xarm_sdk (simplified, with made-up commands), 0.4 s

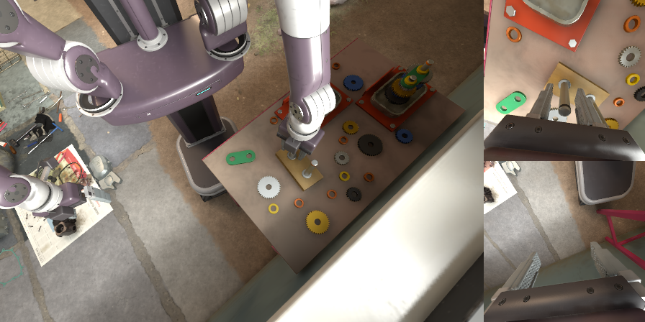R 284 -362 861, 0 0 -100, 0 100 0, 94. L 397 229 885, 1 0 -100, 87 49 0, 42. Base. Camera 567 42 1453, -34 7 -94, 42 91 -8
right.set_servo_cartesian([284.1, -362.2, 861.0, 179.9, -0.1, -180.0])
right.set_gripper_position(850)
left.set_servo_cartesian([397.4, 228.8, 885.0, 179.7, 0.2, 119.6])
left.set_gripper_position(381)
base.move(0.0, 0.0, 0.0)

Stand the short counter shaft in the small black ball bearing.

right.set_servo_cartesian([284.1, -362.3, 861.0, 179.9, -0.1, -180.0])
left.set_servo_cartesian([396.7, 228.8, 885.6, 179.7, 0.2, 119.6])
left.set_gripper_position(6)
base.move(0.0, -0.1, 0.0)
